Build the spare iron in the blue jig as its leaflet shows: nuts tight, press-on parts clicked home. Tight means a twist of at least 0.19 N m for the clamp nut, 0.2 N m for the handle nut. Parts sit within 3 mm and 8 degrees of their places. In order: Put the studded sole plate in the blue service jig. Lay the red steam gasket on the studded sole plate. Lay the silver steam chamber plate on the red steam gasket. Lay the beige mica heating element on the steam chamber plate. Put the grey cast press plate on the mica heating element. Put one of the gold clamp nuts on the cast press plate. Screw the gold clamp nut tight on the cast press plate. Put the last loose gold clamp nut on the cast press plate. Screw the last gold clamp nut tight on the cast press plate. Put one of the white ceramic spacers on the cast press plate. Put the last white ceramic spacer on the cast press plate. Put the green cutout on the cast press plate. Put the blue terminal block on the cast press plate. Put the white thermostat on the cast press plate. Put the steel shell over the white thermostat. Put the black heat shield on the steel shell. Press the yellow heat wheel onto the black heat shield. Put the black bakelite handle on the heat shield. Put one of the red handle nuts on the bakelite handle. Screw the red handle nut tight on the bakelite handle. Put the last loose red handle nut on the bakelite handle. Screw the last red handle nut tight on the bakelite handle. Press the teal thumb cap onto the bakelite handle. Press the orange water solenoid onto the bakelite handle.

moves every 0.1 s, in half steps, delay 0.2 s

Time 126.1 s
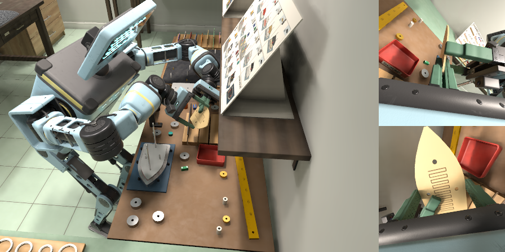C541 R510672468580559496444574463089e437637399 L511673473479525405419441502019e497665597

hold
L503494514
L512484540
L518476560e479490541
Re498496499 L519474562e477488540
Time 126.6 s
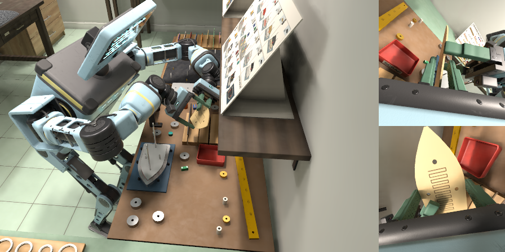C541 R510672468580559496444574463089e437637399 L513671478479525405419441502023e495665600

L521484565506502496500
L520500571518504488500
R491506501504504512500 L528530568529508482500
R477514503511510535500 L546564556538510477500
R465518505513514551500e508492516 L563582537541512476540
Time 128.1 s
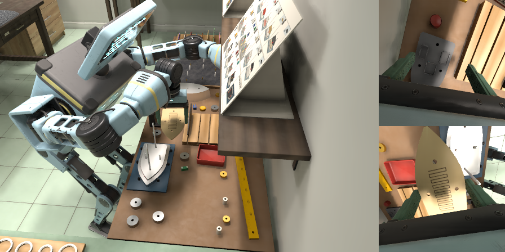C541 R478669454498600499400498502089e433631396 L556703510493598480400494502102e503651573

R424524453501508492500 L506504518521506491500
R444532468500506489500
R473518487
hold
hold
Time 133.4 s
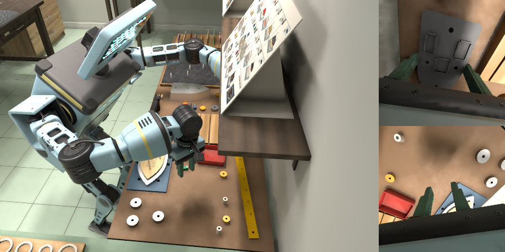C541 R499686404500600494423496436036e427645384 L558716515500600501400500510089e504653569

R586546430487492484500
R589540433488492482500
R584534440487494484500
R576528447489496485500
R561520458490496487500
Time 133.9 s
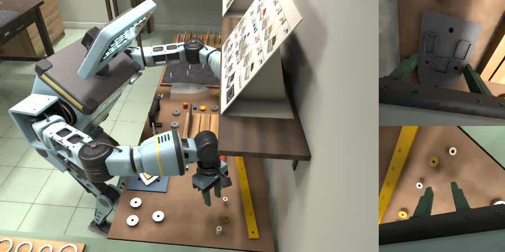C541 R521697385514598485428499430036e437651393 L558716515500600501400500510089e504653569

R533512477
hold
hold
hold
L499470497496502494500
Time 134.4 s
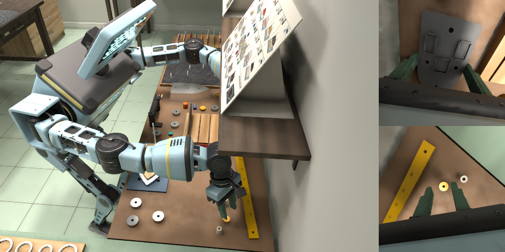C541 R529700380519596482429500429036e443654401 L558716515500600501400500510089e504653569

Re500498500 L493444495493504486500e491466533
L471434486490508476500e486458555
L444442479490516472500e483468562
L430448471490524472500e479470561
L422450463494528474500e484474539
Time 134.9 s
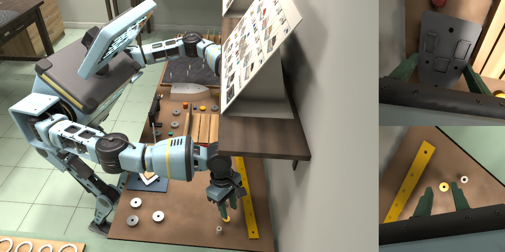C541 R529700380519596481429500429036e443653401 L550704511518598493404519518089e501647580

L417450454499534476500e488472519
L417450450502540479500e492468499
L420450447506542481500e495468485
L424450444511546483500e498464469
L427448441515550485500e499460456
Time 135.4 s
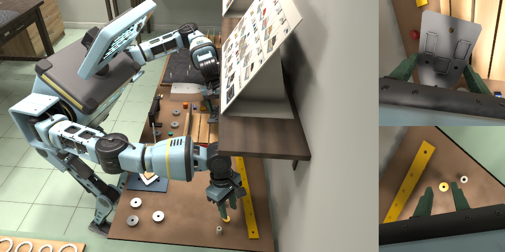C541 R529700380519596481429500429036e443654401 L531693499533593485419536547089e499639584

L431450441519554486500e498460447
L437454443520556489500e498466443
L444456448521556491500e503488445
L451460451522556494500e503494445
L456464455521554496500e496482446
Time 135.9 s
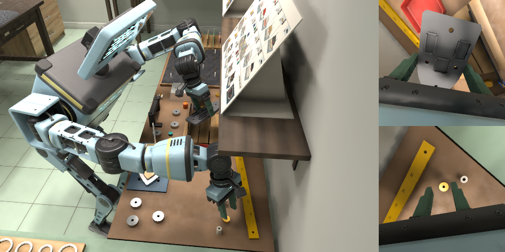C541 R529700380519596481429500429036e443654401 L512680482535592483463530588089e499631570

L459466459521556496500e492476451
L461468464523556497500e491480453
L464474467522556498500e493486456
L467476469522556500500e493490460
L470478472519556501500e493492460
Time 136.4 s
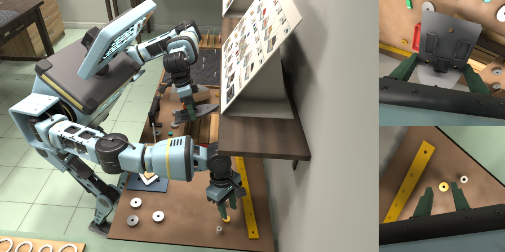C541 R529700380519596481429500429036e443654401 L501673472528595487516509598089e497627556

L471480477518556503500e493494465
L472482479518556503500e494496467
L474484480517556505500e495500470
L475484483517558505500e495502470
L476488485515558506500e495504470
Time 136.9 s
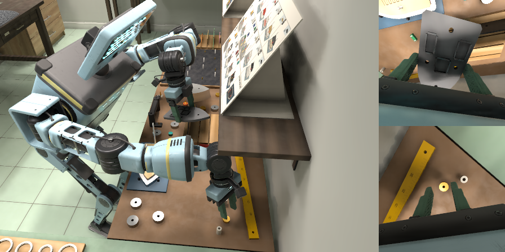C541 R529700380519596481429500429036e443653401 L494669466519598491560496580089e496626546

L476488485512558507500e496504474
L475488487512558507500e495502476
L477488488512560507500e492496477
L477490488510560508500e492498477
L478492491510558508500e496508479
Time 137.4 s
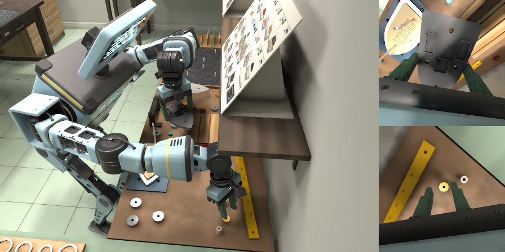C541 R529700380519596481429500429036e443653401 L488667462509600496594493534089e495627539

L478492491507558509500e497510477
L483492493505544509500e498508484
L492494499503522503500e499502493
L497494501e499500497
Le497494501
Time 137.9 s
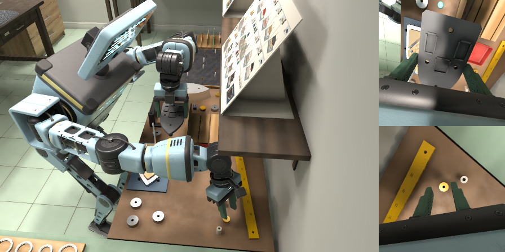C541 R529700380519596481429500429036e443653401 L483667460501600500600499491089e494630534

L500494500
hold
L485498489
L459506470
L437508454
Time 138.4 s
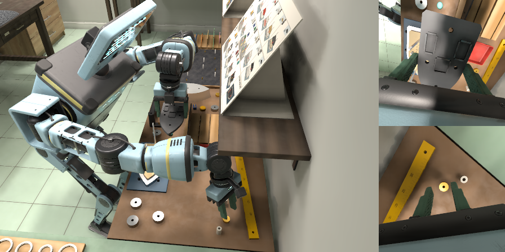C541 R529700380519596481429500429036e443654401 L482667459501600500600499492089e494629533

L429504451
L434508455499500502500
L442518458e475504455
L460518470e482504466
L481506488e491500485
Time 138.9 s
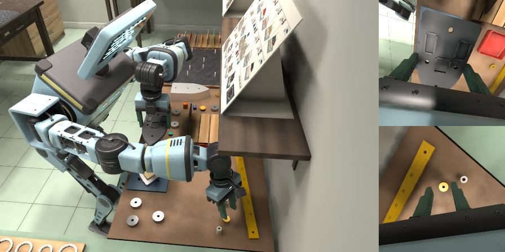C541 R529700380519596481429500429036e443654401 L464672446500600500600500492089e487630520

L496498498e498498499
Le500500500
hold
hold
L499500502502502501500
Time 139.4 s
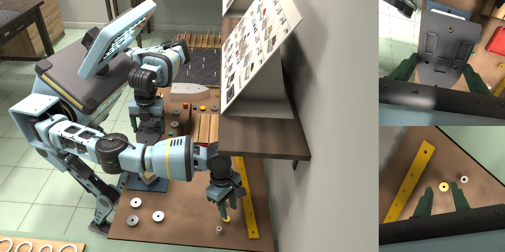C541 R529700380519596481429500429036e443654401 L463673445500600500600500492089e486631518

L500506504
L501510503
L500510500e502500505
Le501500503
L499496502
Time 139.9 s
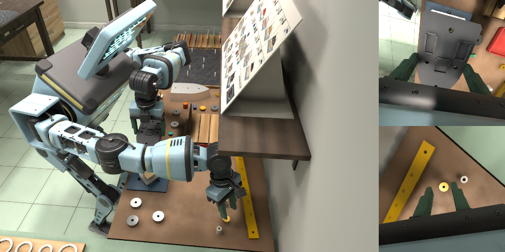C541 R529700380519596481429500429036e443654401 L463677446499600501600501491089e487632518

hold
hold
L500524500
L500556500e511526500
L500570500e513532501
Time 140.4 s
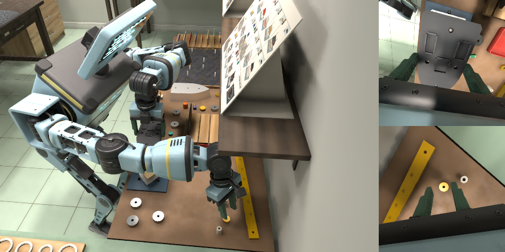C541 R529700380519596481429500429036e443653401 L463681446499600501600501491089e488633518

L500566500e511530500
L500566500e510534498
L500564500e509532499
L500548500e505522498
L500532500e503514499
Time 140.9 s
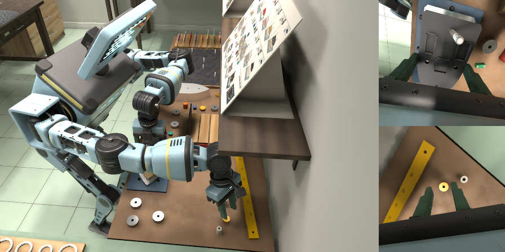C541 R529700380519596481429500429036e443654401 L463699446499600500600501491089e491643517

L500524500e501514498
L500522500e504514502
L500510500e501508498
L500500500
hold
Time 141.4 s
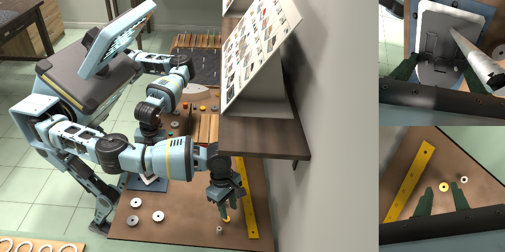C541 R529700380519596481429500429036e443654401 L463707446500600500600500491089e491647517

hold
L500502500499500502514
hold
L500500500
L500500500502500501500
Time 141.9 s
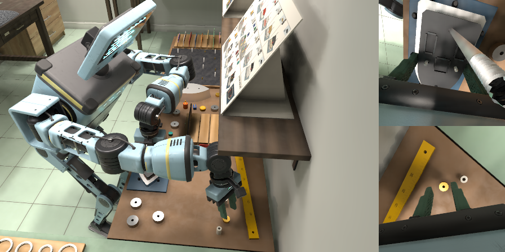C541 R529700380519596481429500429036e443654401 L463707445499600500600501491103e491648517

hold
hold
R497520501 L499470502e497478501
R495542502 L499440502e492460503
R495552502501500503500 L499426502499498502500
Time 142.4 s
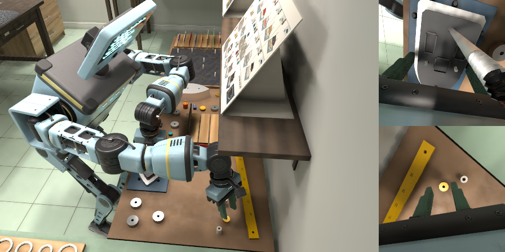C541 R529703380519596481429500429036e442654400 L463702446499600500600501491103e491646517

R497550501 L497430512498494504500
R502526501 L501434544496486509500
R500510500501500498464 L502444577497478512460
L507456596499474513460e536482595
L510468602500474511460e531484602
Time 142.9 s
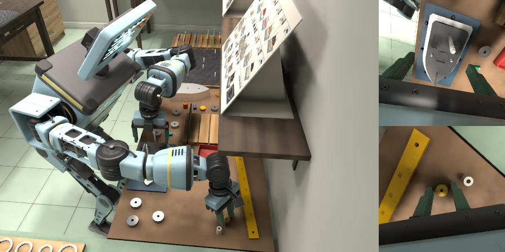C541 R529711380519597482429500429026e442659399 L463686454493600498600507501098e494638527

L514478606501474509460
L517484605503472508467
L521490606503470508500
L525496606504470506500e506506615
L530502606506468507500e497508616
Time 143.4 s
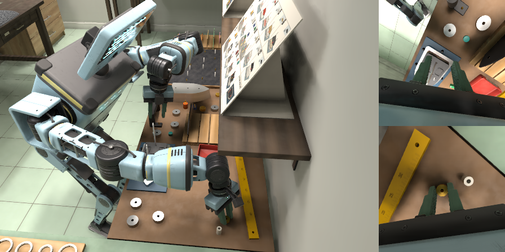C541 R529711380519597482429501429022e442659398 L468680485486599495594515529036e501637557

L533506603507466505500e491516615
L538510601507464505500e483520614
L543514600507462505500e474524615
L547518595507460503500e468526602
L551520591508458501500e463526593
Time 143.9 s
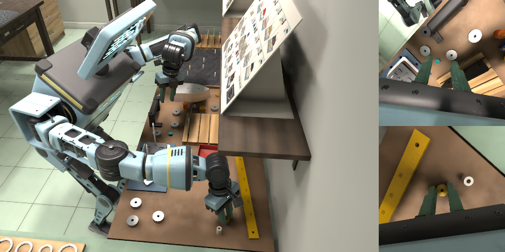C541 R529711380519597482429501429022e442659398 L477682510483598494581517556036e497641588

L557522587508456501500
L562526585509454499500
L566526580509452499500
L572528578509450499500
L576528571510448498500
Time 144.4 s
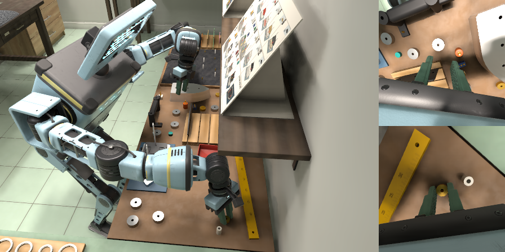C541 R529711380519597482429501429022e442659398 L493688534484599495549513586036e487649611

L581528566510446498500
L585526562510444498500e480508522
L588526559510444496500
L592524556509440495500
L594522550507440494500
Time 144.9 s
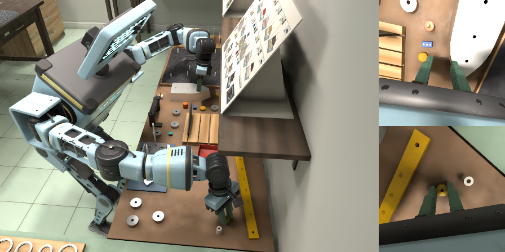C541 R529711380519597482429501429022e442659398 L515696553488599496500504600036e481654619

L595520546508438492500
L595520542508438492500
L595518538505438493500
L594516535505438493500e525494471
L593514532505440493500e529490467
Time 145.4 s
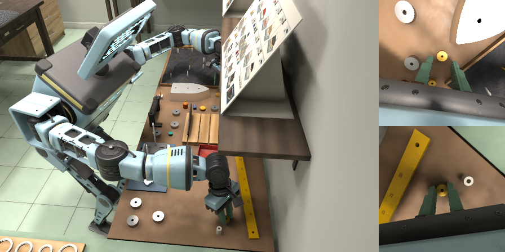C541 R529711380519597482429501429022e442659398 L540702566495600498445499584036e484655616

L585510529503444493500
R498502499 L556506517502464494500
hold
L503498497
hold
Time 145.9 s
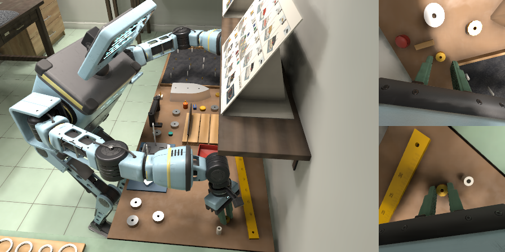C541 R529711380519597482429501429022e441659398 L557704573499600500418499557036e489654609

hold
hold
L501500498
L502500496
hold
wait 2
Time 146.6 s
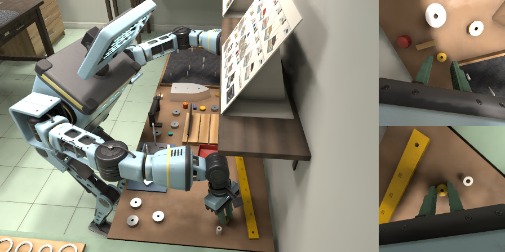C541 R529711380519597482429501429022e441659398 L557704572500600500418500557036e489654609

R499474502499492502500
R498452506498482504500
R487452521498464506500
R475468535496448509500
R462472549498440510500
